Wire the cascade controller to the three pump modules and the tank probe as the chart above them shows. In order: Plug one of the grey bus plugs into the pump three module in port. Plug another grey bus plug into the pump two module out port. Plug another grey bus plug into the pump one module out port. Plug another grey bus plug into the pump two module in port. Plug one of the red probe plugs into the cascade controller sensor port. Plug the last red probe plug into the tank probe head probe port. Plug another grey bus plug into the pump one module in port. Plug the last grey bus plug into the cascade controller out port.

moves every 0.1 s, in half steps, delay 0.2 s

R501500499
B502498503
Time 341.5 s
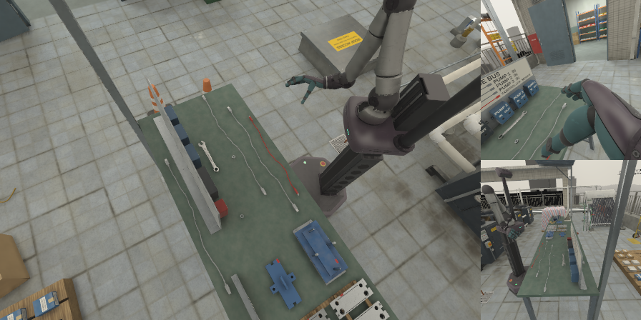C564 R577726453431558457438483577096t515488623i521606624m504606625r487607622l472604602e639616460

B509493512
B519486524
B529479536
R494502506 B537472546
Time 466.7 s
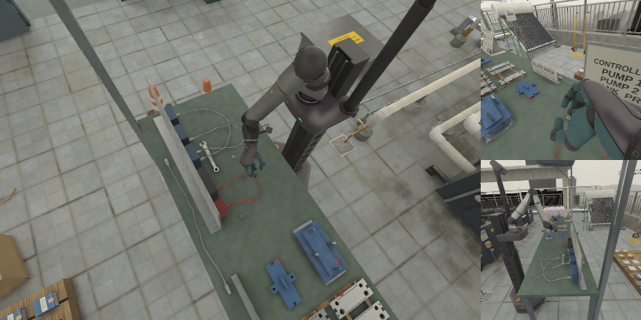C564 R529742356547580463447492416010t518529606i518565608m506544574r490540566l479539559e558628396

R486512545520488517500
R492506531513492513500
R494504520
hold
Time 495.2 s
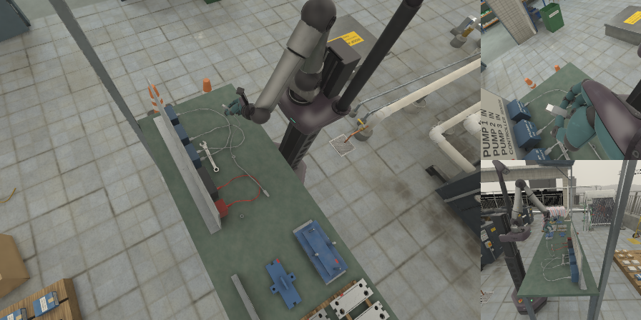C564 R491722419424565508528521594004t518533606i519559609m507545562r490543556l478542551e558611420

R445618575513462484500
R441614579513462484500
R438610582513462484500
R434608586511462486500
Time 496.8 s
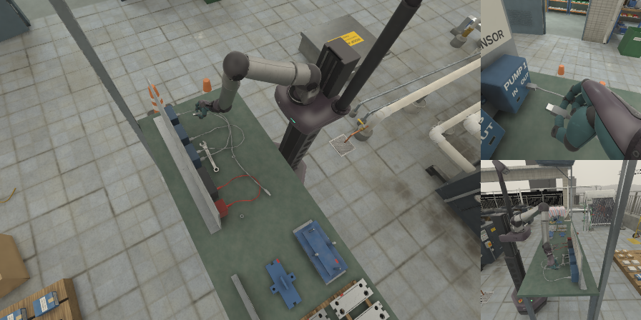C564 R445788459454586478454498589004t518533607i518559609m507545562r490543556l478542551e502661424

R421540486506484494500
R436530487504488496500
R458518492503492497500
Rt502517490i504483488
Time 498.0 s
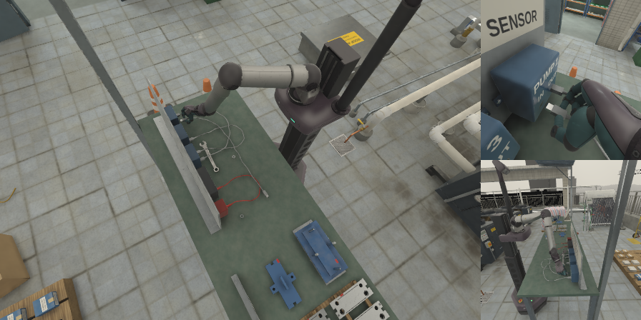C564 R431796456460589477445497584004t519533607i518559608m507545562r490543555l478542551e498672424

hold
R500498497501498496500
R496496496504494490500
R493496496507492487500
R493496496508494486500
R492496494
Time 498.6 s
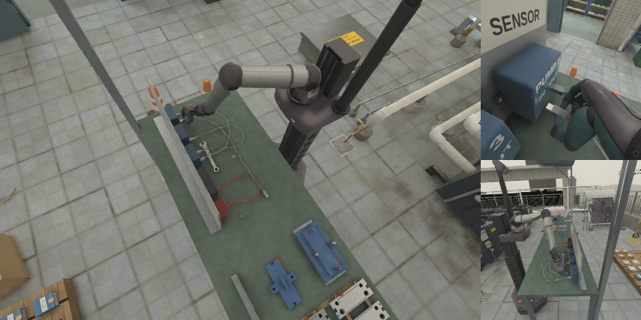C564 R430795456464591478444498583004t519533607i518559608m507546563r490543555l478542551e499672423

R489498492503498494500
R486498492
R486498492
R486498492t500510495i502490495
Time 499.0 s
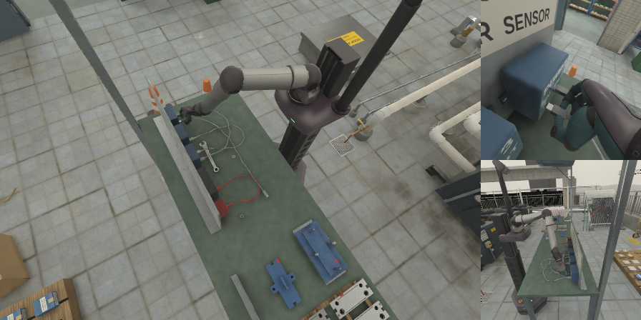C564 R429795455468593480442498582004t519533607i518559608m507546563r490543555l478542551e500673419

R483498489t500511494i502488493
R487498490t501513493i503487492
Rt502515492i503485491
Rt503517490i503483489
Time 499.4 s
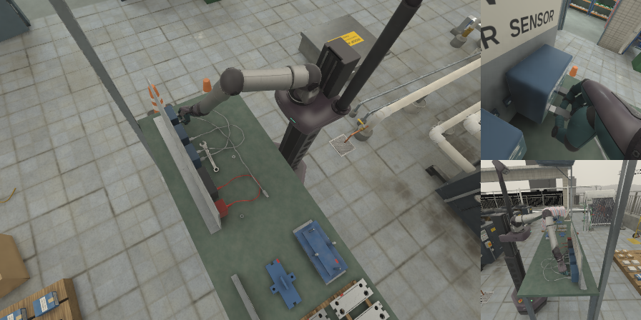C564 R427795454468593479442498582004t517533606i519559608m507546563r490543555l478542551e500674418

Rt504518490i501482488
hold
hold
hold
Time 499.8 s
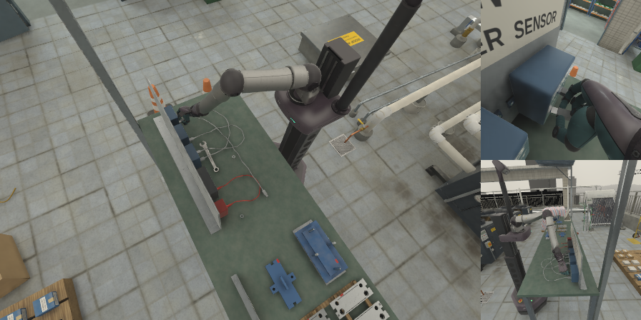C564 R427795453468593479442498581004t517533606i518559608m507546563r490543555l478542551e500674417

hold
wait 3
R501498499
R508498503
R518498510
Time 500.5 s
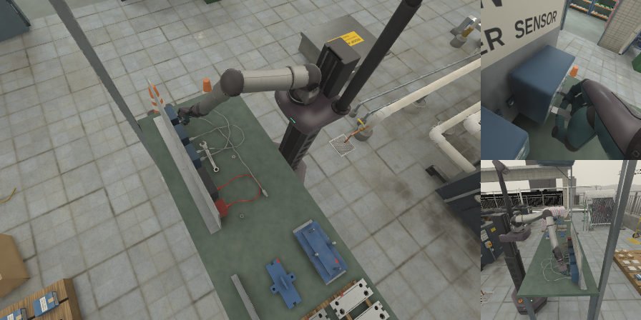C564 R427795453468593479442498581004t517533606i518559608m507546563r490543555l478542551e500674417

R527498516
R531498517t502515492i503485491
R524498513t501510495i502489494m500500499
Rt501508496i502491495
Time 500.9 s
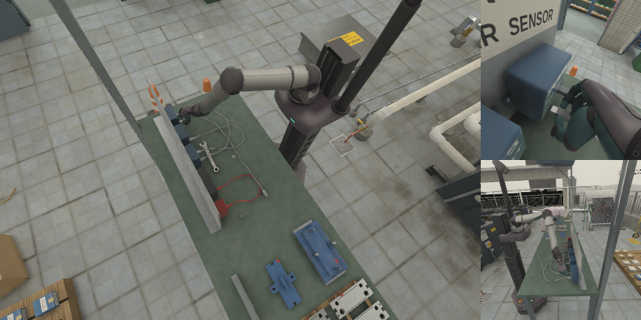C564 R429795455468593479442498581004t519533607i518559608m507546563r490543555l478542551e499672420

Ri501491495
hold
hold
hold
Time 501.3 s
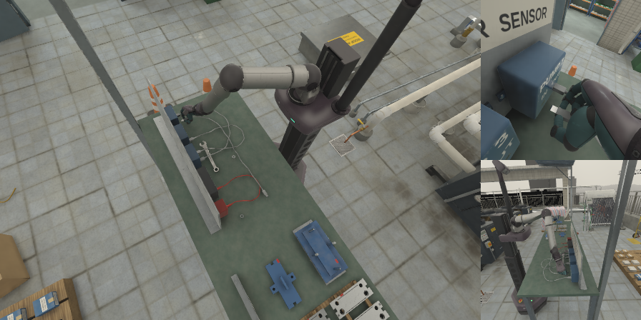C564 R431795455468593479442498581004t519533607i518559608m507545562r490543555l478542551e499672421

R499498501501500501500
R493498501503500503500
R490498499
R487498496
R489498494501500501500
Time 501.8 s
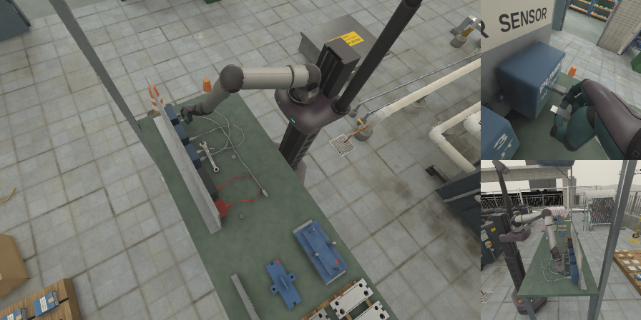C564 R430795456467592480442497581004t519533607i518559608m507545562r490543555l478542551e499672420

R490498496t500509495m500500501
R494498497
hold
hold
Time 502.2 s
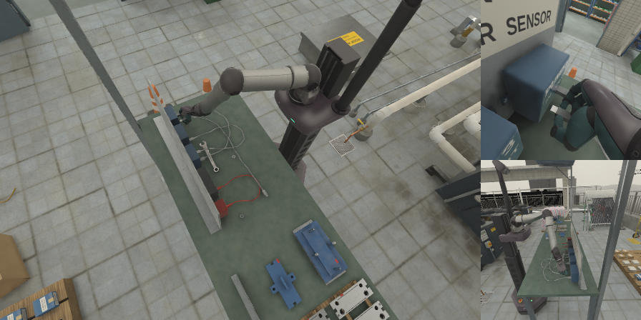C564 R428795455467592481442496581004t519533607i518559608m507545562r490543555l478542551e500674418

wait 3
R499500499
R497500497
R494500494
R494498494
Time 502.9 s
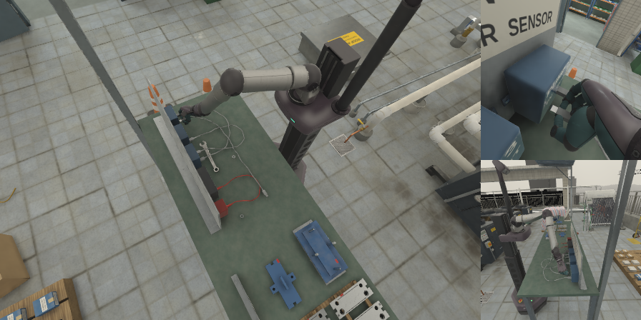C564 R428795455467592481442496581004t519533607i518559608m507546563r490543555l478542551e500674417

R492498494
R492498494
hold
Rt499509495
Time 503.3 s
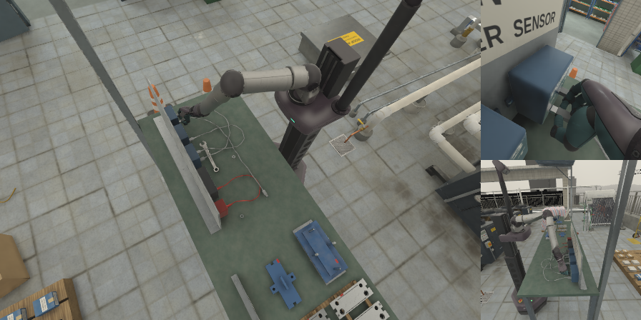C564 R427795454467592481442496581004t519533607i518559608m507546563r490543555l478542551e500675416

Rt499511494i502489494
Rt500513493i503488493
Rt500515492i503486492
Rt501516491i503484490
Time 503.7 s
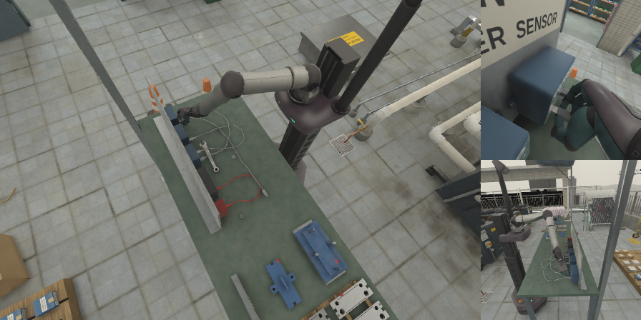C564 R426795454467592481442496581004t519533606i518559608m507546563r490543555l478542551e500675416

Rt501517490i502482488
Rt502518489i504481488
hold
hold
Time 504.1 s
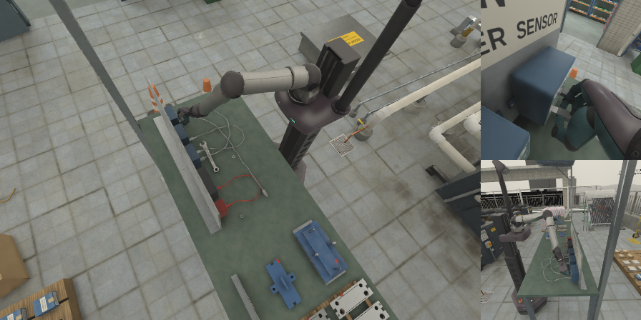C564 R426795453467592481442496581004t518533606i518559608m507546563r490543555l478542551e500675416

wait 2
R500498500t503526482i506475481r500500501
R499498501t503529478i507472477
Rt504531476i508471475
R497498500r499500500
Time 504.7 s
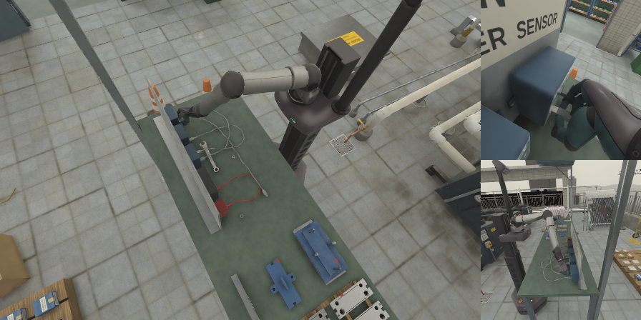C564 R426795453467592481442496581004t518534607i518560609m507546563r490543556l478542551e500675416

R497498497
R496498496
R494496494
R492496494
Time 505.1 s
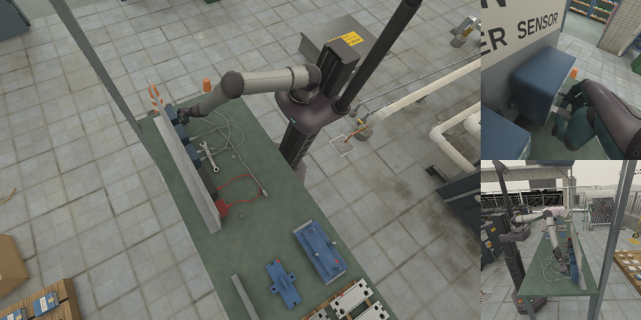C564 R426795453467593481442496581003t518534607i518560609m507546563r489543556l478542551e500676415

R490496493
R490496493
hold
R494496494
